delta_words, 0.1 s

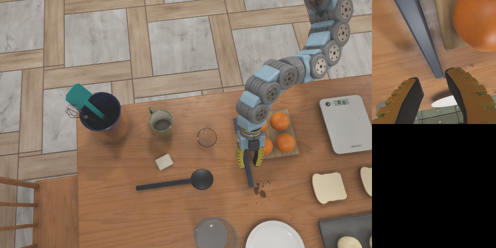R 230 958 153, 9 77 -64, 99 0 13, 34. Base. Camera 1003, 1 95 30, 100 -1 0

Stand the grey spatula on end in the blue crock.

R right 1 down 9 near 2 close 1
